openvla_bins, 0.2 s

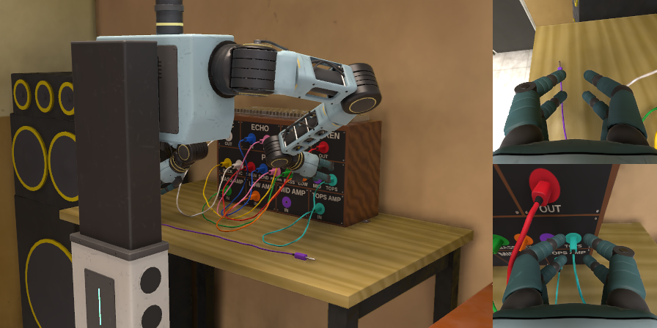R 217 26 1811, 62 26 74, 74 12 -67, 24, tips 19 -20 131, 19 20 131, -19 21 131, -19 -21 131. L -276 69 1928, -56 49 66, 73 -7 67, 24, tips 19 20 131, 19 -20 131, -19 -20 131, -19 20 131. Base. Camera 511, 0 -98 -18

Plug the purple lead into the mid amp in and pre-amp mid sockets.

114 129 110 121 152 138 54 128 128 128 128 128 128 128 128 128 128 128 128 100 138 138 132 117 125 55 128 128 128 128 128 128 128 128 128 128 128 128 128 128 128
